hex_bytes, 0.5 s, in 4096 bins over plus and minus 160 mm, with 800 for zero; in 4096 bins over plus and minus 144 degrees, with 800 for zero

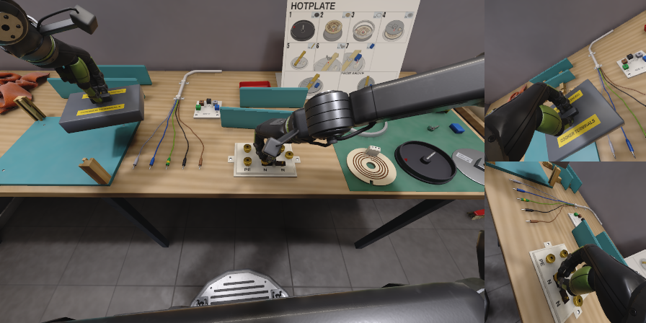R 64 403 324, 0 100 0, -60 0 80, 5, tips 15 37 124, 23 56 125, 6 57 125, -10 40 67, -21 39 60. L -340 274 406, 0 100 0, 26 0 -97, 9, tips 16 -35 124, 24 -60 126, 7 -59 125, -10 -43 56, -22 -41 51. Base. Head -5 53. Camera 1300, 0 80 61, 100 0 0

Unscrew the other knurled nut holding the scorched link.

7F68097807FC7FC762E848008008008037E38057FF7F68088008008008008008007F87F8806800800800FFF800800800800800800800800800800800800800800800800800800800800
